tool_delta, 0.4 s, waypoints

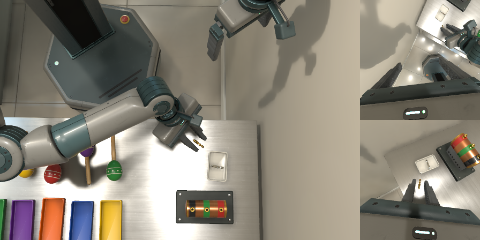R 50 932 96, 40 87 -30, -60 0 -80, 28. L 128 683 301, 0 100 0, -82 0 -57, 128. Camera 963, 0 99 17, 100 0 0

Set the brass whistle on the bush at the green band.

R492499513500500500492 L500500500500500500500
